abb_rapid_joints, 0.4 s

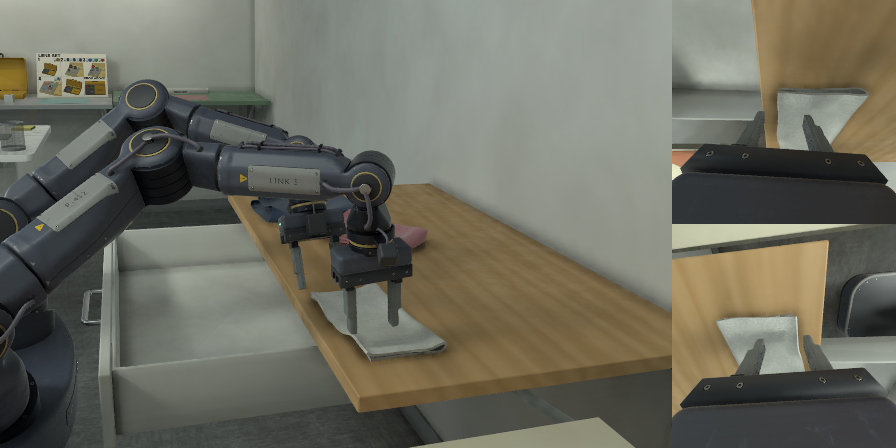R joints -37 73 -91 61 63 87 63, 619 -182 922, 9 5 -100, -100 0 -9, 55. L joints 1 51 30 67 -23 63 116, 593 18 915, 6 -40 -91, 100 -2 7, 55. Torso joints 434. Base. Camera 267 -1079 1354, 29 91 -28, 95 -30 3
T_ROB_R: MoveAbsJ [-37.1,73.1,-91.4,61.1,62.5,87.0,62.8], vmax, fine, tool0;
T_ROB_R: g_MoveTo 55.0;
T_ROB_L: MoveAbsJ [0.8,51.2,29.7,66.7,-22.9,63.3,115.5], vmax, fine, tool0;
T_ROB_L: g_MoveTo 55.0;
Set_torso [434.1];
Set_base [0.0,0.0,0.0];

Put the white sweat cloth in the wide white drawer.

T_ROB_R: MoveAbsJ [-36.6,73.6,-90.8,61.0,62.8,86.3,62.8], vmax, fine, tool0;
T_ROB_L: MoveAbsJ [0.4,52.4,29.2,66.3,-23.2,62.2,115.5], vmax, fine, tool0;
Set_base [-0.2,0.0,0.0];
